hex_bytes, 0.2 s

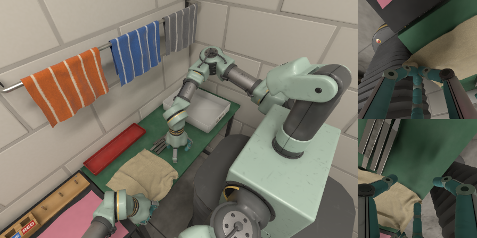R -27 736 504, 0 100 0, 78 1 -62, 76, tips 0 -53 147, 37 22 145, -36 21 144. L -131 776 266, 27 93 26, -77 4 64, 0, tips 0 9 144, 5 -3 142, -5 -3 141. Base. Camera 1625, -2 72 70, 100 3 0

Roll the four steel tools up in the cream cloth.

8427777F87F880480097D80083F80079F7CD79985C7CB7AA800800800800800800D03800800800800800800800800800800800800
